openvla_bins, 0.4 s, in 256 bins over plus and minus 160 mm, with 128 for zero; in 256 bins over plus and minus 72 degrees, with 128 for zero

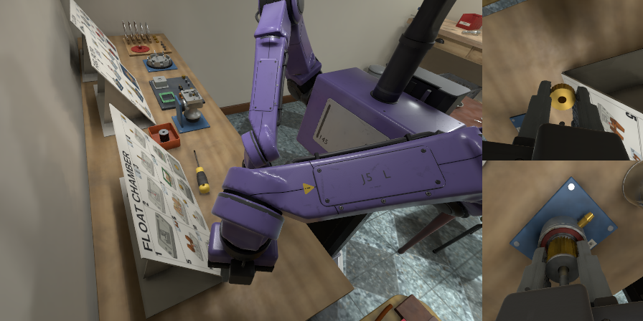R 23 116 655, -9 71 70, 14 -69 71, 32. L -8 196 415, -10 71 70, -99 -10 -4, 26. Base. Camera 603, 9 -71 -70

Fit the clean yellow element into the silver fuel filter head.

128 128 128 128 127 129 129 128 128 128 128 128 128 54 128 128 128
